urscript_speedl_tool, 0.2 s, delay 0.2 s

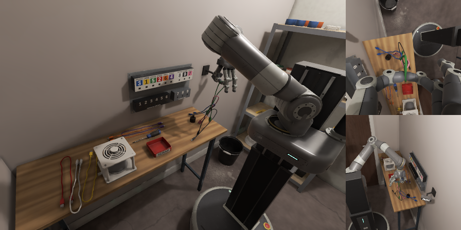R 331 387 986, -3 100 -4, 41 -2 -91, 0, tips 0 -8 155, 30 94 177, 0 13 157, -30 94 177. Base. Camera 1562, 4 55 84, 100 -7 0

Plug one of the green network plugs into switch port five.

speedl(in_tool([0.000, 0.000, 0.000, 0.00, 0.00, 0.00]), a=5)
rq_move(254)
set_thumb([0.000, 0.000, 0.000])
set_index([0.000, 0.000, 0.000])
set_middle([0.000, 0.000, 0.000])
set_ring([0.000, 0.000, 0.000])
set_base([0.000, 0.000, 0.00])
